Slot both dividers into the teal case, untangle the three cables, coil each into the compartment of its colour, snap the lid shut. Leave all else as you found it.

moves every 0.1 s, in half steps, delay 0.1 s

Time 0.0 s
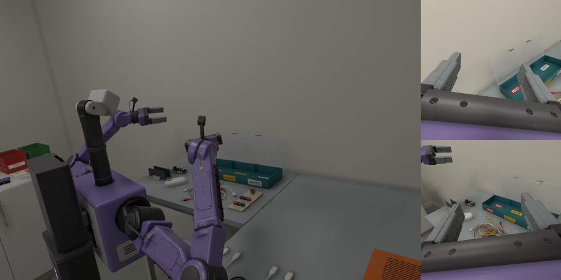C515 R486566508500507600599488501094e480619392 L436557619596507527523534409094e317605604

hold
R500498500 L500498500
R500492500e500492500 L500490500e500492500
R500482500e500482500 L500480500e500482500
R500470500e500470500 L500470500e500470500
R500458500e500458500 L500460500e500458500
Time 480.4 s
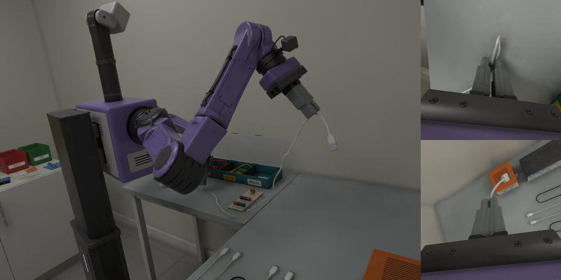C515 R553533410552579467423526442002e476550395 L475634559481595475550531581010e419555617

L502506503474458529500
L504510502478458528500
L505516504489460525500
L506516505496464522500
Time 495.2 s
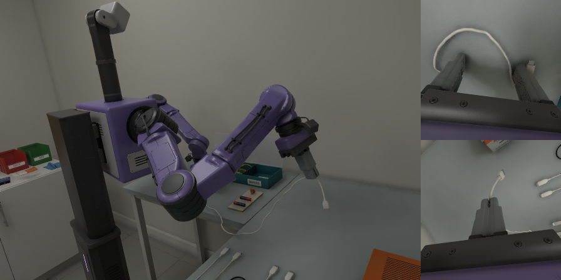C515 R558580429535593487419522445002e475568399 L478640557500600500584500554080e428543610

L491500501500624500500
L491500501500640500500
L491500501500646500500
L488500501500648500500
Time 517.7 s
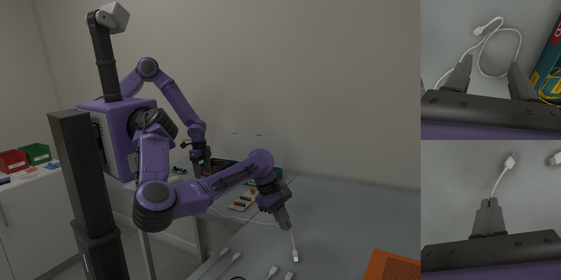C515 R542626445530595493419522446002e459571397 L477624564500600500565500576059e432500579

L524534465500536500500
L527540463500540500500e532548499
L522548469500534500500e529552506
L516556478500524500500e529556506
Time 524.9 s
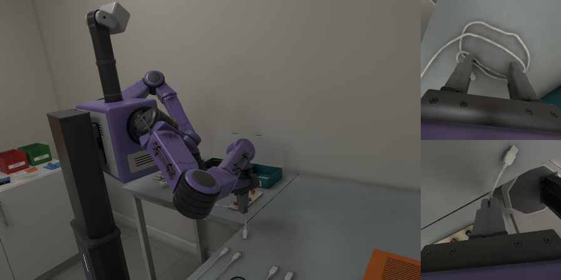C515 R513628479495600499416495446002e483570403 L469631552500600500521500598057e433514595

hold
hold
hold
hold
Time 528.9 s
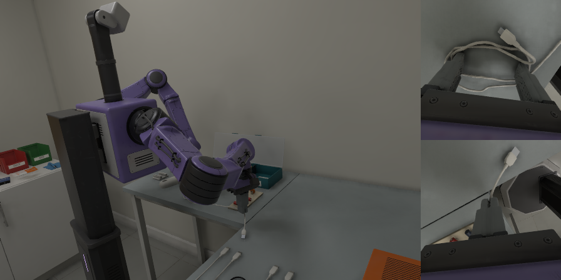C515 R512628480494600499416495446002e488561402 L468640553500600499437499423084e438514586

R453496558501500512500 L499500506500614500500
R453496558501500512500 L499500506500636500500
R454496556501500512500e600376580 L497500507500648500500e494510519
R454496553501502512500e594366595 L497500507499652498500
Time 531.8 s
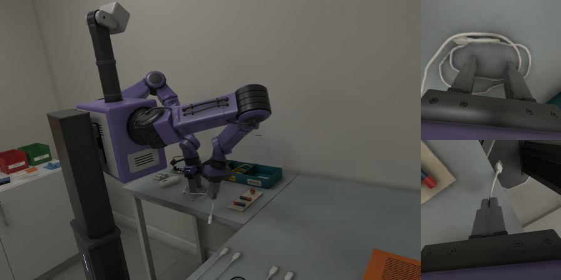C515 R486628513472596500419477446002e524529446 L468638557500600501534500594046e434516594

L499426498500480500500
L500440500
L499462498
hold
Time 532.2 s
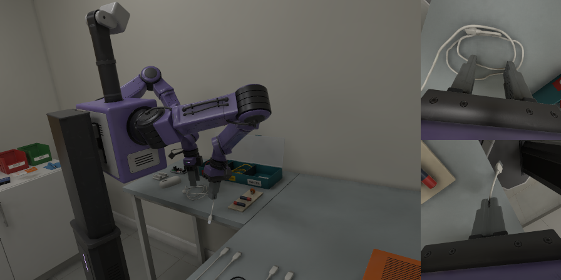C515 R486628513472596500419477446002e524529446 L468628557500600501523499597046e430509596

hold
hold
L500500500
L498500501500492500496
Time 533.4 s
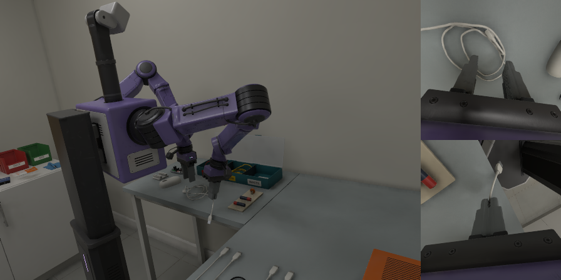C515 R486628513472596500419477446002e524529446 L461625557500600501437500578042e427503594

L474506502500398500500e499484481
L484504502500440500500
L493502500
L498502501500490500500
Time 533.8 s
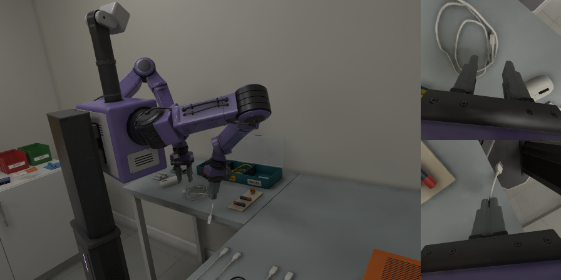C515 R486628513472596500419477446002e524529446 L457626557500600500404500528042e427500591

L500500500
hold
hold
hold
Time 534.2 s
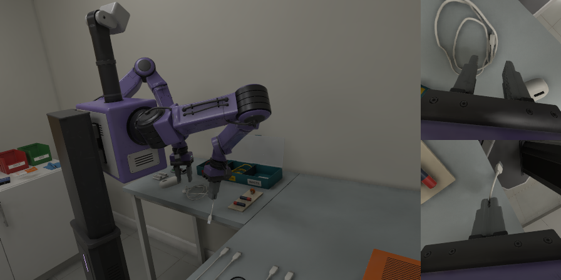C515 R486628513472596500419477446002e524529446 L456626558500600500403500523042e427500591

L502500486494476499491
L506498471490452497500
L512498455485428496500
L513498446484414495500e511494475
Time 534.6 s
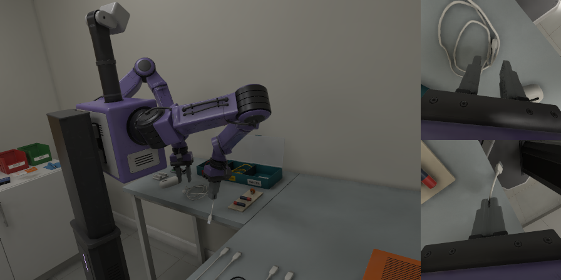C515 R486628513472596500419477446002e524529446 L457626555501600498400501509033e427500591

L515498442482408496500e513488461
L515496442482404496500e514482445
L514496445482408496500
L512496449485416496500
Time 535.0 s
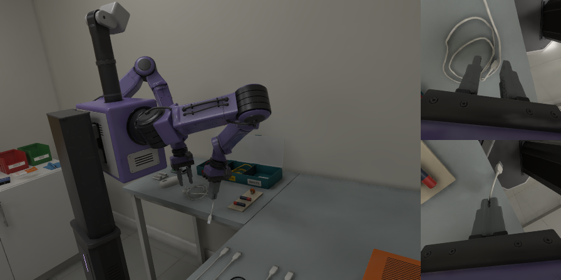C515 R486628513472596500419477446002e524529446 L459626546506599490408502462033e429499586

L509498464488440497500
hold
hold
hold
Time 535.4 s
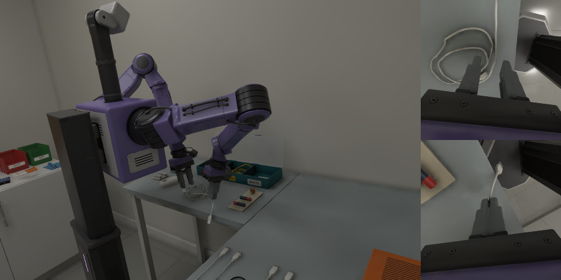C515 R486628513472596500419477446002e524529446 L460625541511598487424500435033e430496576

hold
hold
hold
Le500504510
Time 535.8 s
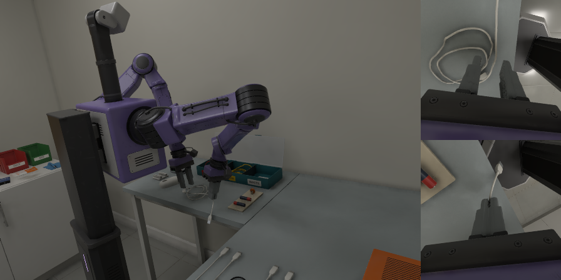C515 R486628513472596500419477446002e524529446 L460625541512598487425500434033e430496576

Le501514532
Le499524553
Le497534571
L500500500e494544581
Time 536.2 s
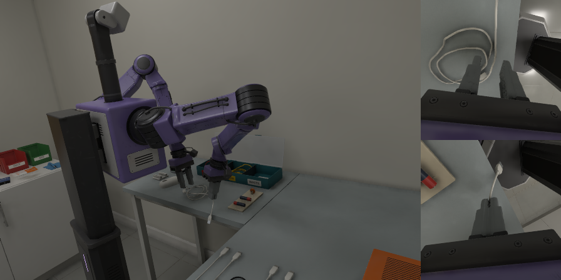C515 R486628513472596500419477446002e524529446 L460625541512598487425500434033e430497579

L495510504e497546571
L490528510
L483548515
L485558513501500502500
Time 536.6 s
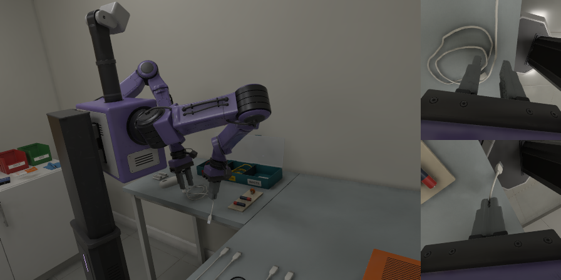C515 R486628513472596500419477446002e524529446 L460628542512598486425500434033e430504590

L489560508
L494560505e526552506
L496550501
L499534498
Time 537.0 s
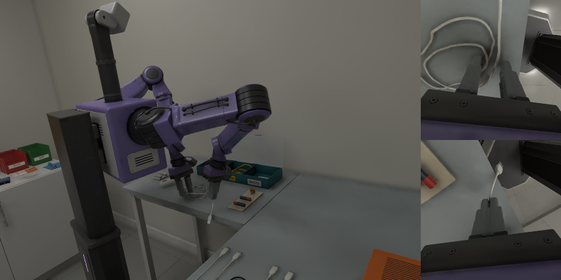C515 R486628513472596500419477446002e524529446 L458637543511599487425500434033e434510590

L500516500
hold
hold
hold
L500500500500500500467
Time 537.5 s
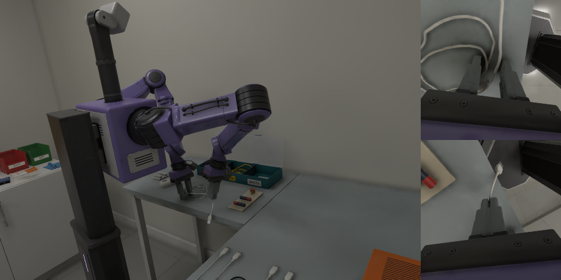C515 R486628513472596500419477446002e524529446 L458640543511599487425500434033e435514591

hold
hold
hold
hold
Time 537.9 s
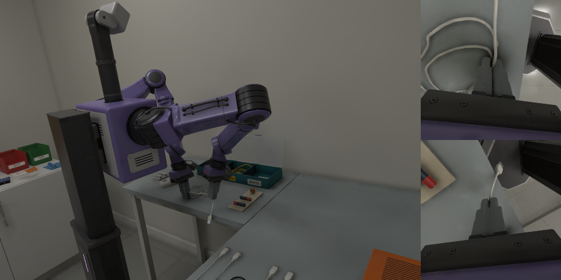C515 R486628513472596500419477446002e524529446 L458640543511599487425500434006e435514591

hold
hold
R500484500500500497500 L500482500499500498500
R500464500501498494500 L501460502
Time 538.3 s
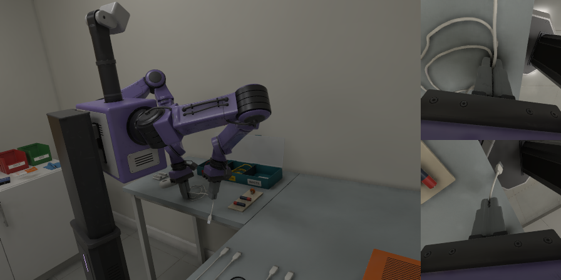C515 R486628513472596500419477446002e524529446 L458640543511599487425500434006e435514591

R503436500501498492500 L505428504498498497500
R506416501502496489500 L508406504498498497500
R511406502501494487500 L515390507496498495500
R518404504499494486500 L520386508496500495500
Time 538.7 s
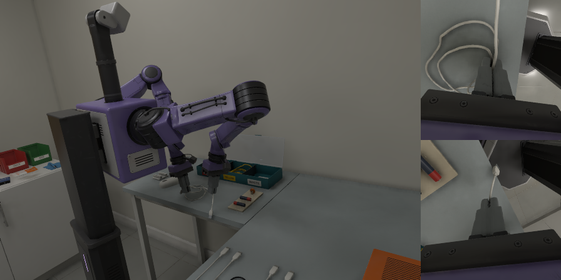C515 R487621513476597501419480445002e522526443 L459631543513598486425500434006e431508593

R533412508501494487500 L534388513496500495500
R545420512500494490500 L545398514498498497500
R552438514501494492500 L551416512498498497500
R551454512500494493500 L547436510e472488516
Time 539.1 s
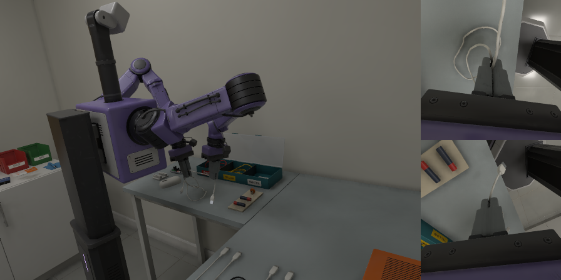C515 R491607514483599501419486443002e519520438 L463614545515598485425501433006e420499599

R536472509 L535460507499498498500e485492506
Le493494500
L507490503
hold
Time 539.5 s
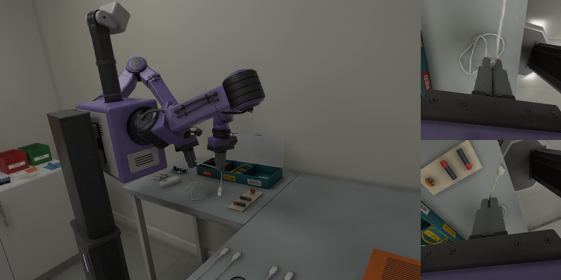C515 R497601515486599500420489441002e518518437 L469606546516597484426501433006e416498601

hold
hold
hold
hold
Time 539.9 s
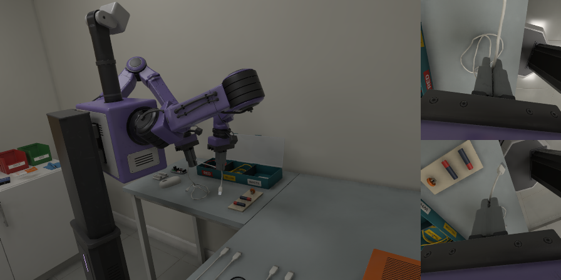C515 R498601516486599500420489441002e518518437 L469605546517597484426502432006e416498601

hold
R502500499
hold
hold
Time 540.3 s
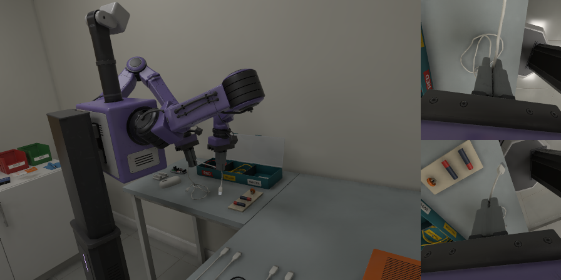C515 R498601516486599500420489441002e518518437 L469606546517597484426502432006e416498601

hold
R500500500
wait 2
R493508497500500503500 L493512497
R485518496500502503500 L486526495501502502500
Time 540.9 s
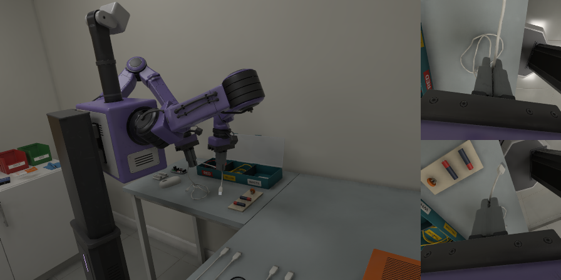C515 R498601516486599500420489441002e518518437 L469606546517597484426502432006e416498601

R473532493499504506500 L476546490504502505500
R465542493500504507500 L470560490505502506500
R460552492500504510500 L466574487505504506500
R459556495499504513500 L466582487506504505500
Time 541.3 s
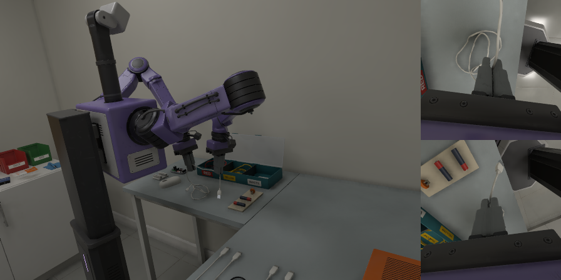C515 R495605515484599500420487442002e519520438 L467611545515598485426501433006e419499599

R462558498499506513500 L466586487507502507500
R464556501501506514500 L469588491509502509500
R472554506499504513500 L476586495510500510500e561540448
R479552508500502510500 L484582499510500510500
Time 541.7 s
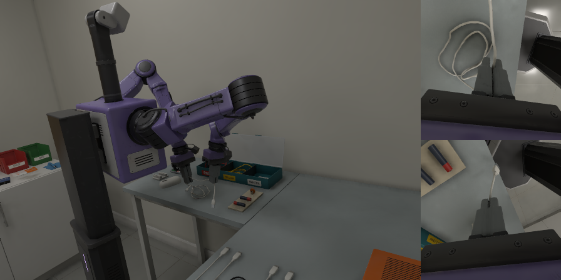C515 R489613514477597500419481444002e521523441 L462624543511599489425501434006e428503593

R488544511500502507500 L498570504509500509500
R494534512 L505556506507500507500
R499522508 L507536507
hold
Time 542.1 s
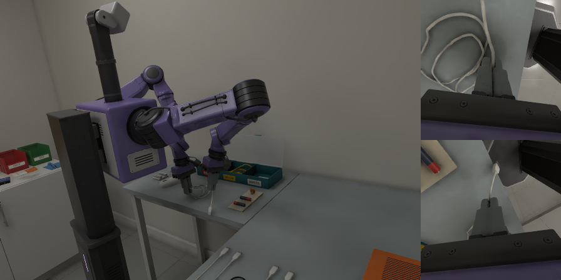C515 R486621516472596500420477445002e523526446 L460636544506600494425500434006e436510587

L502506503
hold
hold
L500494500500500500514
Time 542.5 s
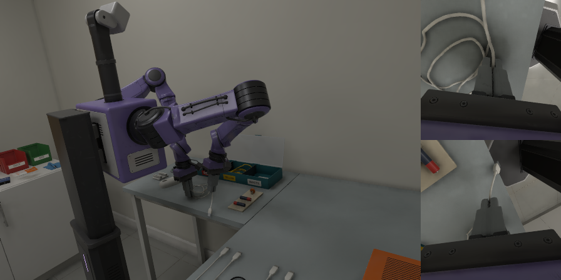C515 R486622516472596501420477445002e524527447 L461638544505600495425500434006e437512586

R500502500 L500490500499500498534
R507522493504500502500 L507482500494500495500
R514546485505500504500 L512476499489500491500
R518564477508500504500 L520474498489500491500
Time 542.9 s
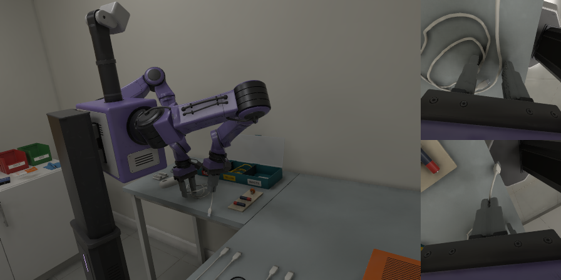C515 R486623516472596501420477445002e524527447 L461637544505600494425500434040e436511587

R521570475508502504500 L524476495
R516552481507502503500 L519484496
L512492496
R504512495
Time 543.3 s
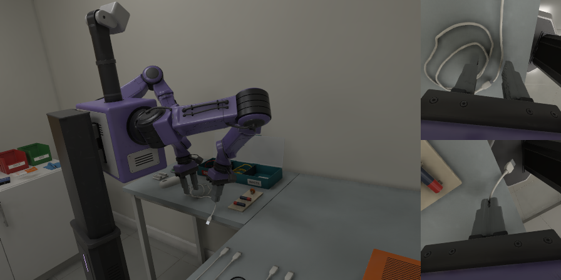C515 R489633513470595505420478444002e524532443 L464633544509599489425500434040e434510590

hold
hold
hold
hold
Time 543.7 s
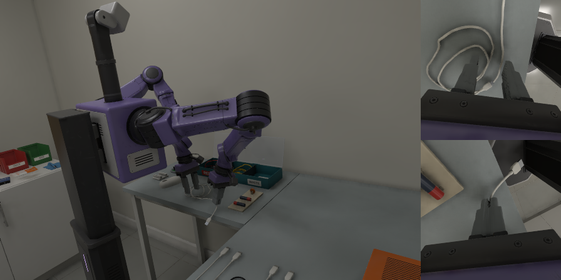C515 R490634512470595506420478445002e523533443 L465633544509599489425500434040e434510590

hold
hold
hold
L497512502504500502514
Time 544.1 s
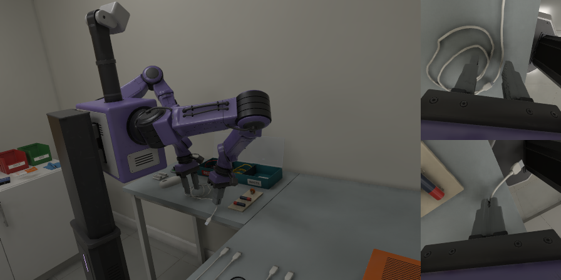C515 R490634512470595506420478445002e523533443 L465633543509599489425500434040e434510590

L494524502506500505500
L494538502
L496542501e524526478
L498532501
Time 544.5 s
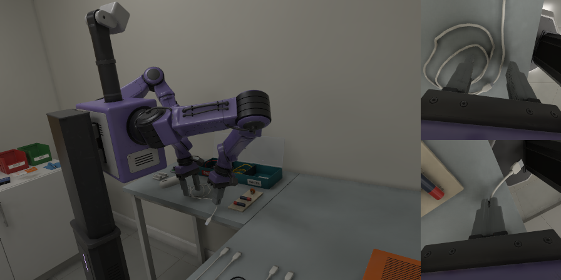C515 R490634512470595506420478445002e523533443 L464636544507599492425500434054e436512589

L498520501
hold
hold
hold
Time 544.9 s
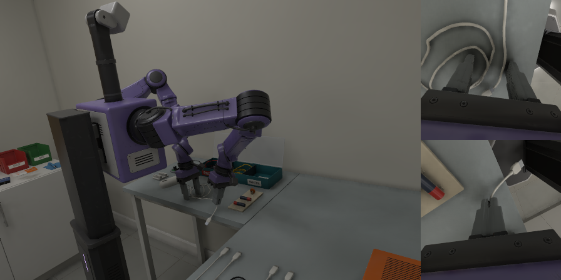C515 R490634512470595506420478445002e524533443 L464640544507599492425500434054e438514587

L500500500500500500460
L500500500500500500460
L500500500500500500460
L500500500500500500492
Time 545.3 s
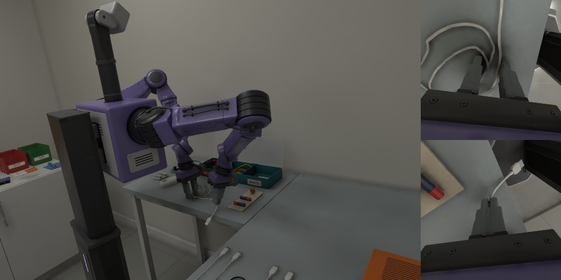C515 R490634512470595506420478445002e524533443 L464640544507599492425500434016e438514587

L500500500500500500495
hold
hold
hold
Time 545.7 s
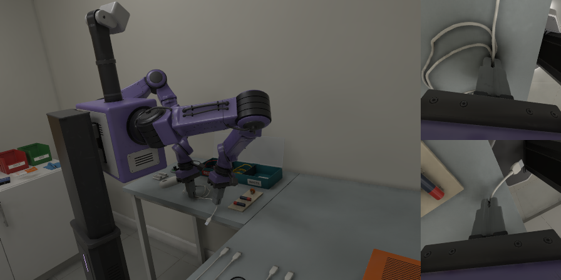C515 R490634512470595506420478445002e524533443 L464640544507599492425500434003e438514587

hold
hold
hold
R498482501 L500482500
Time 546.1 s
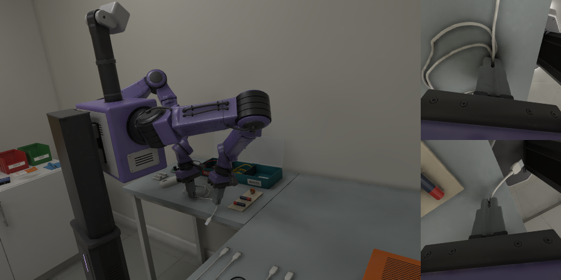C515 R490634512470595506420478445002e524533443 L464640544507599492425500434003e438514587

R497460502499498496500 L500462500499500498500
R498428504497498492500 L503432500498500497500
R499406506496498488500 L504410502496500495500
R500390507495498486500 L506392505495500496500
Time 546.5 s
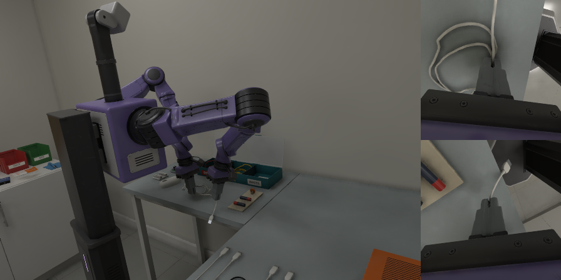C515 R490627513472596505420480444002e523531441 L464634544508599491425500434003e435511588

R506384508495496486500 L509384506494500495500
R515386511497494485500 L517382507494500495500e426446544
R527390513497494485500 L525382507494498492500
R542398517498492484500 L539386509494498492500
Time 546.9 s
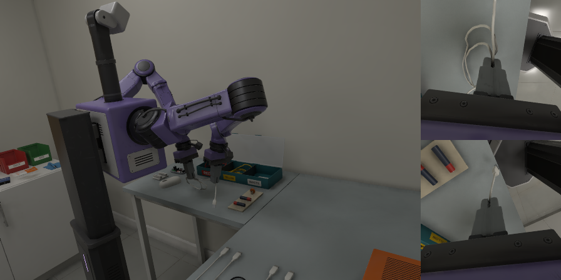C515 R491610514480598503419485443002e520524438 L466616545511599488425501434003e425502595

R556406519498492484500 L546392509494498492500
R559424519498494487500 L547408510
R553442518499496491500 L541428509496498495500
R535464511 L529454506
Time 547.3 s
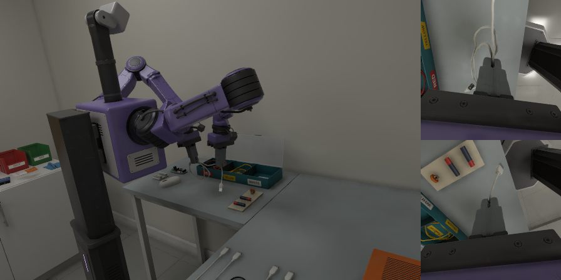C515 R499596517487599501420491440002e517517436 L473600546515598486426502433003e416497601

R519480506500498497500
L506490501499500498500
hold
hold
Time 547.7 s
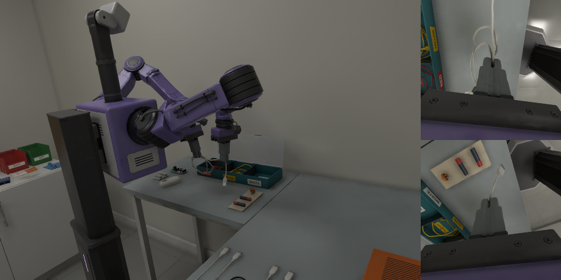C515 R502593518489599501421492439002e517516437 L476596547516598485426502432003e414497602

hold
hold
hold
R515498504503500498500 L517496503
